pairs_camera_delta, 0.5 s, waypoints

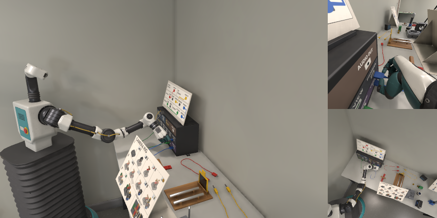R 43 228 1506, 56 71 43, 31 30 -90, 8, tips 16 31 107, 18 62 109, 6 45 63, -10 43 56, -22 42 51. Base. Camera 824, -2 -94 -33

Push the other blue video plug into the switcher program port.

position x=+3 y=-1 z=+2 rotation rx=+0.1 ry=+1.1 rz=+0.3 grip=-8 thumb thumb_x=+3 thumb_y=+22 thumb_z=-14 index index_x=+5 index_y=-23 index_z=-15 middle middle_x=+0 middle_y=+0 middle_z=+0 ring ring_x=+0 ring_y=+0 ring_z=+0 little little_x=+0 little_y=+0 little_z=+0 | base forward=+0 left=+0 turn_left=+0.0
